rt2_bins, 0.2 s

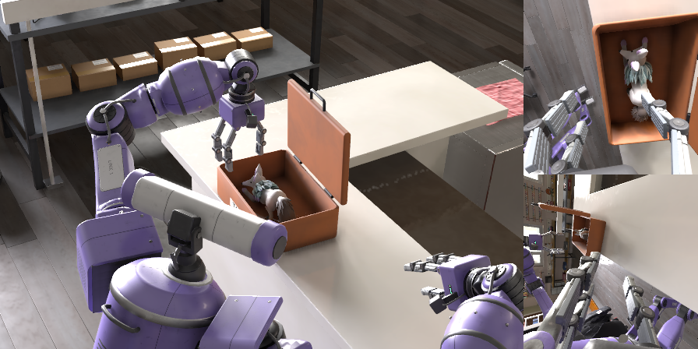R 454 -291 1296, 29 78 -56, -20 -52 -83, 44. L 563 346 1246, 1 0 -100, 97 -25 1, 93. Camera -681 -910 2378, 60 57 -56, 70 -72 2

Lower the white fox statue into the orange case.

0 128 128 128 128 128 128 167 118 136 135 128 128 128 71
